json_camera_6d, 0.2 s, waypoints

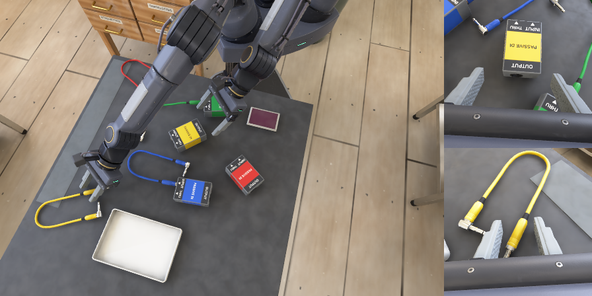R -390 126 749, -59 71 39, -67 -70 26, 42. L -40 -88 761, -58 56 60, -47 -82 31, 90. Camera 766, 1 -35 -93
{"right": {"position": [-0.390, 0.126, 0.749], "rotation": [-0.451, 0.105, -0.886, -0.667, -0.700, 0.256], "gripper": 0.042}, "left": {"position": [-0.040, -0.088, 0.761], "rotation": [-0.666, 0.106, -0.739, -0.474, -0.825, 0.309], "gripper": 0.090}}

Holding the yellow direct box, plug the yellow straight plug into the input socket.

{"right": {"position": [-0.389, 0.126, 0.749], "rotation": [-0.446, 0.096, -0.890, -0.669, -0.697, 0.260], "gripper": 0.002}, "left": {"position": [-0.039, -0.088, 0.761], "rotation": [-0.666, 0.106, -0.739, -0.474, -0.824, 0.309], "gripper": 0.090}}
